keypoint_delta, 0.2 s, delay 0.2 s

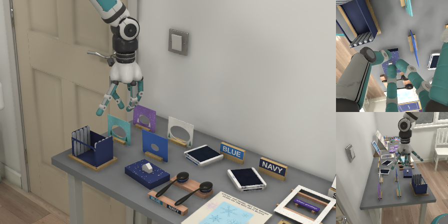R -107 583 1324, 2 100 -1, 94 -2 -34, 14, tips 0 -15 147, 113 -37 129, 9 12 147, -9 12 147, -113 -37 129. Camera 772, 2 41 91, 100 -4 0

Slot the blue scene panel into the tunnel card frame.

R545519502511500521483500476t500500500i500500500m499499500r501499500l500500500
